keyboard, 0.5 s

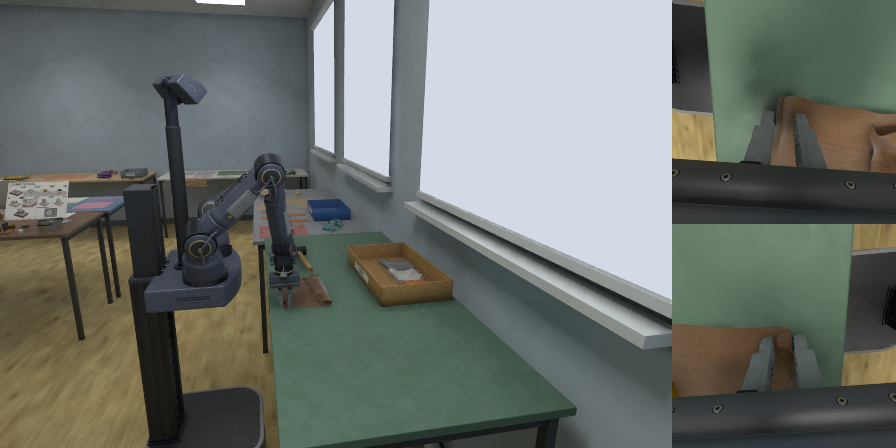R -193 675 1418, 0 100 0, -98 0 -20, 18. L -229 675 1660, 0 100 0, 98 0 20, 18. Base. Camera 688, 0 25 97, 100 0 0

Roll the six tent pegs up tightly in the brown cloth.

R> d5 f1 w1 x10 L> d5 w1 x11
